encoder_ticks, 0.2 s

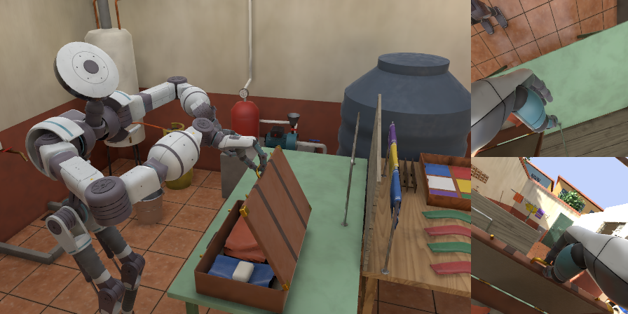R joints 110 35 -81 113 25 -81 78, 803 -12 445, 53 1 -85, 85 1 53, 3, tips 21 44 153, 29 67 155, 6 68 154. L joints 116 84 -97 137 57 -75 -110, 598 409 322, 93 20 -30, 30 6 95, 36, tips 21 -30 153, 29 -86 154, 6 -86 155. Torso joints 499. Base. Camera 1132 -1256 1114, -29 85 -44, 95 31 -2
3299,2448,1124,3338,2338,1123,2935,3,21,44,153,29,67,155,6,68,154,3372,3004,944,3611,2691,1194,800,36,21,-30,153,29,-86,154,6,-86,155,499,0,0,2048

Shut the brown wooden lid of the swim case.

3286,2462,1110,3397,2295,1098,2963,0,22,58,149,29,58,152,6,65,153,3373,3005,944,3612,2691,1193,801,36,22,-30,153,29,-86,154,6,-86,155,499,0,0,2048
